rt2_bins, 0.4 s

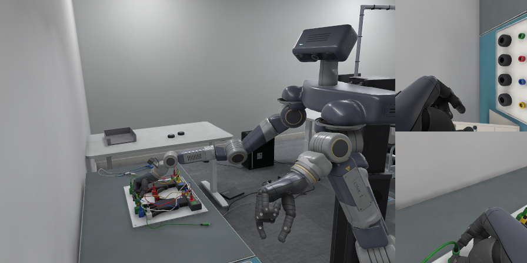R 777 -188 840, 28 48 -83, 86 -50 0, 1, tips 14 35 125, 16 57 126, 6 44 64, -10 43 57, -21 41 52. L 321 445 1073, 20 61 -77, -95 31 0, 12, tips 15 -28 125, 15 -67 126, 6 -44 74, -10 -40 66, -22 -39 59. Base. Camera 462 993 1451, 2 -97 -25, -100 -1 -4

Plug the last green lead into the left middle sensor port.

0 128 128 124 128 128 128 255 128 131 127 129 126 127 128 128 128 128 128 128 128 129 127 128 128 128 128 128 128 223 128 128 128 128 128 128 128 128 128 128 128 128 128 128 128 128 128 128
